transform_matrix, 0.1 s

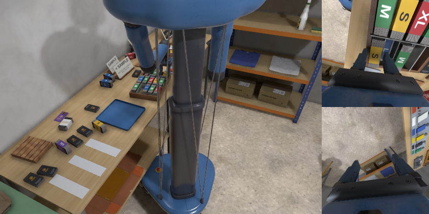R 396 -331 251, 30 -11 -95, 78 60 18, 94. L 489 16 68, 0 0 -100, 41 91 0, 46. Base. Camera -1069 241 1040, 77 -9 -63, -14 -99 -3
right matrix: -0.552 0.777 0.302 0.396 0.790 0.603 -0.108 -0.331 -0.267 0.179 -0.947 0.251; gripper: 0.094
left matrix: -0.910 0.414 -0.003 0.489 0.414 0.910 0.003 0.016 0.004 0.002 -1.000 0.068; gripper: 0.046
base: 0.000 0.000 0.000

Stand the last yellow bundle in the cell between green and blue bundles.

right matrix: -0.552 0.777 0.303 0.396 0.790 0.603 -0.108 -0.331 -0.267 0.179 -0.947 0.252
left matrix: -0.910 0.414 -0.002 0.490 0.414 0.910 0.003 0.027 0.004 0.002 -1.000 0.091
